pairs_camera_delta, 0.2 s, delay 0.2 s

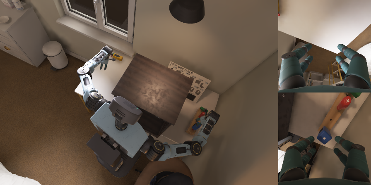R 515 258 1505, -8 40 91, 100 3 8, 50, tips 18 -33 131, 19 33 131, -19 33 131, -19 -33 131. L -333 -253 1669, -34 39 86, 4 92 -40, 64, tips 19 40 131, 19 -40 131, -19 -40 131, -19 40 131. Base. Camera 2448, 8 -40 -91

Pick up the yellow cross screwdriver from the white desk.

R: position x=-1 y=+4 z=+8 grip=-1 thumb thumb_x=+0 thumb_y=+0 thumb_z=+0 index index_x=+0 index_y=+0 index_z=+1 middle middle_x=+0 middle_y=+0 middle_z=+0 ring ring_x=+0 ring_y=+0 ring_z=+0 | L: position x=-1 y=+4 z=+8 grip=-1 thumb thumb_x=+0 thumb_y=+0 thumb_z=+0 index index_x=+0 index_y=+0 index_z=+0 middle middle_x=+0 middle_y=-1 middle_z=+0 ring ring_x=+0 ring_y=+0 ring_z=+0
